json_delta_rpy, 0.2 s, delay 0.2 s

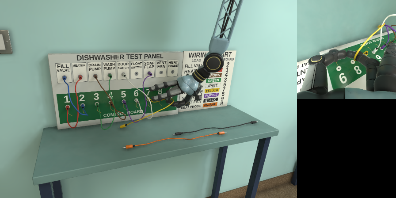R 736 -71 93, 53 28 -80, 26 84 47, 0, tips 0 -11 160, 30 120 161, 0 8 163, -30 125 157. Camera 118 626 450, 70 -62 -34, -66 -75 3

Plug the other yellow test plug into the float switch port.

{"arm": {"position": {"x": -8.4, "y": -9.2, "z": 18.7}, "rotation": {"roll": -2.0, "pitch": 1.9, "yaw": 4.1}, "thumb": {"thumb_x": 0.0, "thumb_y": -1.6, "thumb_z": -1.1}, "index": {"index_x": 0.0, "index_y": -4.9, "index_z": 4.2}, "middle": {"middle_x": 0.0, "middle_y": -0.9, "middle_z": -1.0}, "ring": {"ring_x": 0.0, "ring_y": -5.8, "ring_z": 4.7}}}
